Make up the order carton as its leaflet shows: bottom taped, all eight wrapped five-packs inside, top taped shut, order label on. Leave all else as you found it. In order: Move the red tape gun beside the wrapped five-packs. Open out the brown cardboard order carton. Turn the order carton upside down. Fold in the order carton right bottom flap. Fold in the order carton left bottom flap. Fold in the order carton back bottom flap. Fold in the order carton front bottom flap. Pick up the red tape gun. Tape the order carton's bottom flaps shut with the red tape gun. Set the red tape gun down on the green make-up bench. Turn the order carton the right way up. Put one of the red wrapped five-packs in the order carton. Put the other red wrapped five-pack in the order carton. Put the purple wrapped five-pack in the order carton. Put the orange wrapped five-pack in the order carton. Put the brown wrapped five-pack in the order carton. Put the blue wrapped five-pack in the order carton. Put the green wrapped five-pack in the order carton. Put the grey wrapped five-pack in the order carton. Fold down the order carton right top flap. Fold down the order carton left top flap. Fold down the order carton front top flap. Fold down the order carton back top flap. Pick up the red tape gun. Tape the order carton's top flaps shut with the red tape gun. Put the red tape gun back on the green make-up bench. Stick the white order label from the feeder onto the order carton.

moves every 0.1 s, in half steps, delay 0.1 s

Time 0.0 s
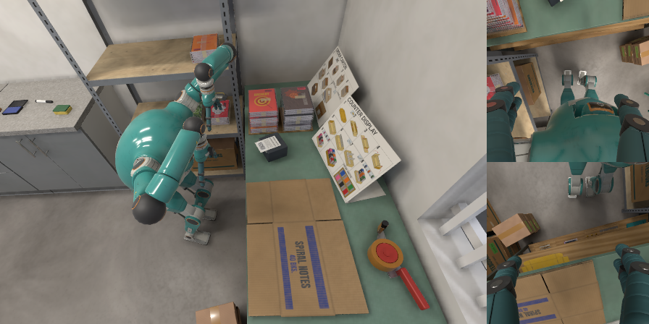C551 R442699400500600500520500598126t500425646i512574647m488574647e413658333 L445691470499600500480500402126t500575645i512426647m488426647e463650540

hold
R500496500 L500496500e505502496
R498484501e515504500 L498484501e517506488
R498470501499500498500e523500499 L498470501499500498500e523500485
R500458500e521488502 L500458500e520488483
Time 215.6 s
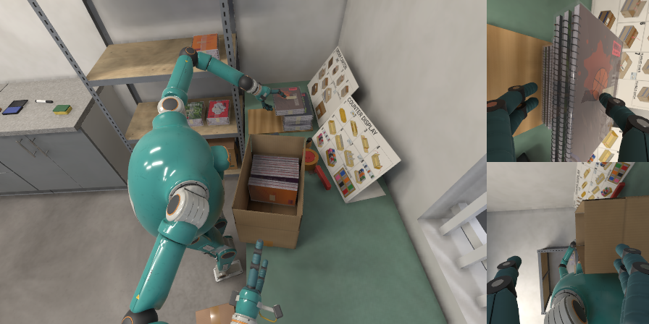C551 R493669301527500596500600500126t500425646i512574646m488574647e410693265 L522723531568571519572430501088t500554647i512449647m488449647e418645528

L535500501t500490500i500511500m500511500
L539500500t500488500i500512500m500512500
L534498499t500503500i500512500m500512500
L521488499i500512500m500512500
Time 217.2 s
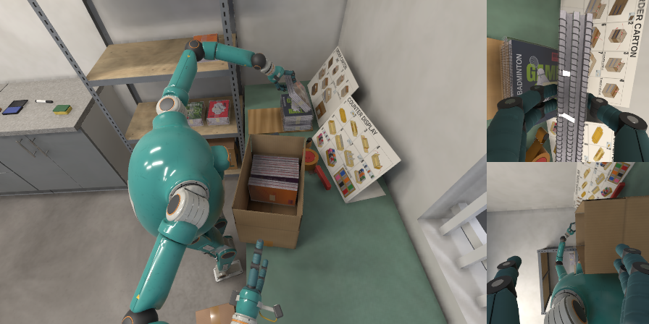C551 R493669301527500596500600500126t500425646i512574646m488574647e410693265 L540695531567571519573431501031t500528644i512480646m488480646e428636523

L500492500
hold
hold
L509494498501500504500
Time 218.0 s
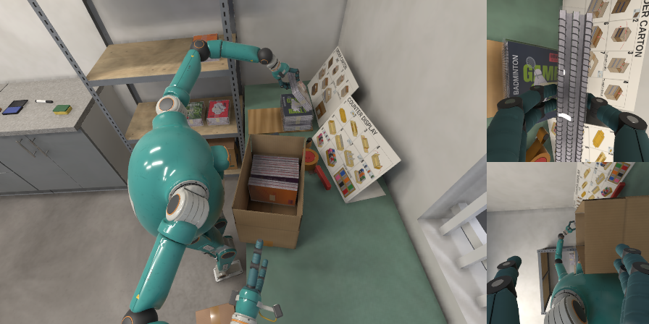C551 R493669301527500596500600500126t500425646i512574646m488574647e410693265 L545693532558579519580440502031t500528644i512480646m488479646e437635520

L540452488501506534500
L517436476502512523500
L486420446501518511500
L460412427503522503500e464442503
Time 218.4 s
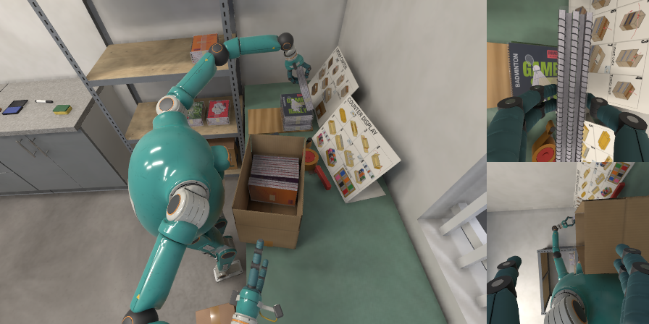C551 R494669301527500596500600500126t500425646i512574646m488574647e410693265 L553684529537591516593463496031t500528644i512480646m488480646e457634507

L446418415504524501500e450442509
L445428411501524502500m500520492e453450506
L448430407501524502500e458456501
L447432407502524501500e465460499
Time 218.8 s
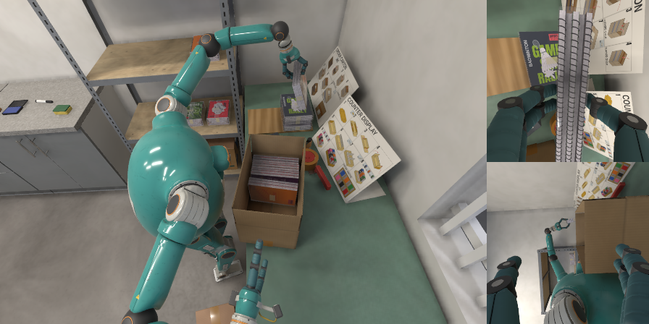C551 R493669301527500596500600500126t500425646i512574646m488574647e410693265 L543667511537592511592466480031t500528644i512480646m488480646e448622507

L445428406502522501500e466462495
L445428406501522502500e474464489
L447430407501524502500e483466485
L447434405501526502500e486466482
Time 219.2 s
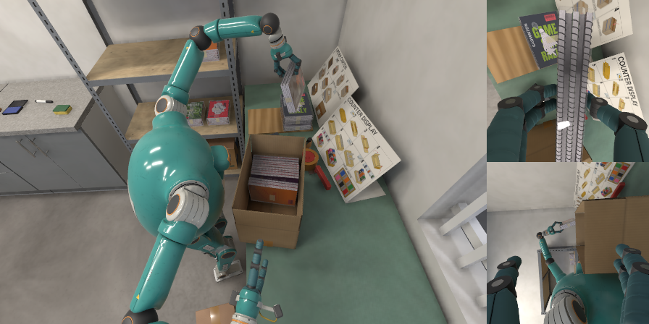C551 R493669301527500596500600500126t500425646i512574646m488574647e410693265 L532653490537593506587468463031t500528644i512480646m488480646e441614506

L446444400501526502500e489470480
L444452394501526502500e489470478
L442470391501528504500e496474478
L442480391501530502500e496476478
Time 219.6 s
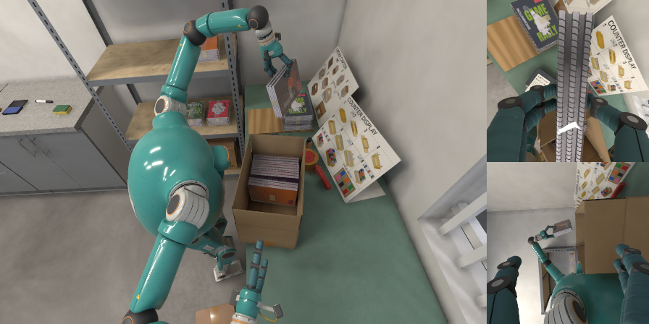C551 R493669301527500596500600500126t500425646i512574646m488574647e410693265 L521641469535594501579471447031t500528644i512480646m488480646e438607502

L443484389501532502500e497474474
L445494388501532504500
L451488383501530502500
L464496380501528504500
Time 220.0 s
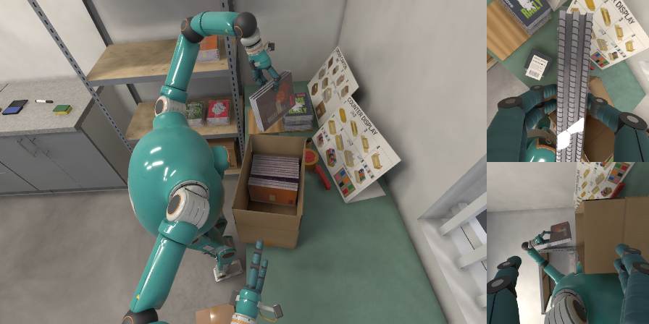C551 R493669301527500596500600500126t500425646i512574646m488574647e410693265 L509638444533594494565473429031t500528644i512480646m488480646e438602497

L477500378501522502500
L488502375499518502500e539476426
L495506374499516502500e540478415
L499506375499516502500e543486410
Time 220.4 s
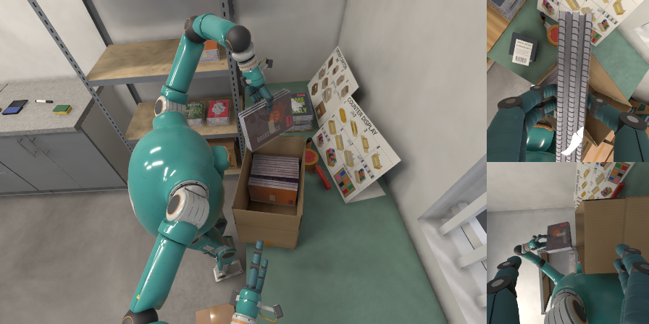C551 R493669301527500596500600500126t500425646i512574646m488574647e410693265 L504639417529595491553476418031t500528644i512480646m488480646e446597483

L502508378499516502500e541494410
L502504395500514500500e533498418
L500504423500510500500e523502438
L499498456498506499500e510500463
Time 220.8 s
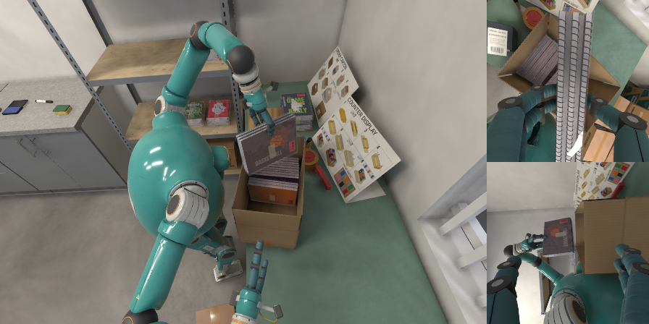C551 R493670301527500596500600500126t500425646i512574646m488574647e410693265 L504641391526596489543478413031t500528644i512480646m488480646e455595463

L498496483e503500488
hold
hold
hold
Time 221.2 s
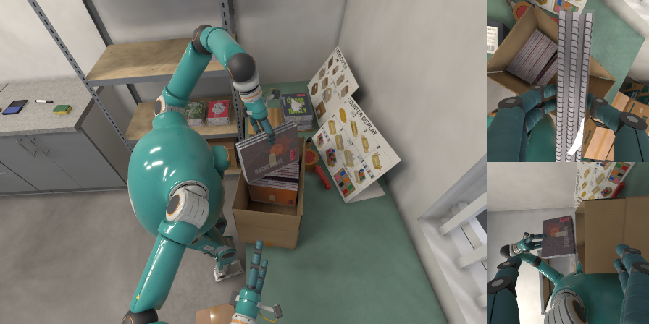C551 R493669301527500596500600500126t500425646i512574646m488574647e410693265 L504641385526596487541478411031t500528644i512480646m488480646e456595458

hold
L500514500498506501500
L502536499497514503500
L507558489503524503500e527524501
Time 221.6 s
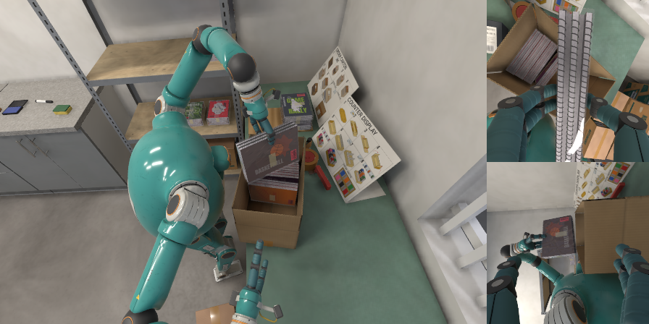C551 R493669301527500596500600500126t500425646i512574646m488574647e410693265 L504643385525596486539477411031t500528644i512480646m488480646e457596459

L509568475512534503500e533526476
L506568462519542505500e538528450
L503554451524546502500
L504558454526546503500
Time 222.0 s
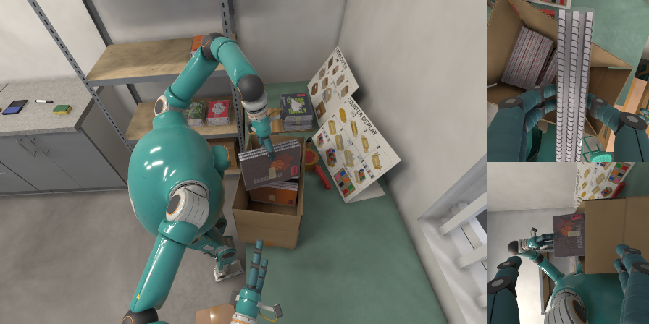C551 R493669301527500596500600500126t500425646i512574646m488574647e410693265 L505657380518598489517486403031t500528644i512480646m488480646e464602454

L503558457526546503500
L502574463525534500500
L500592469523520498500
L498604479521510498500
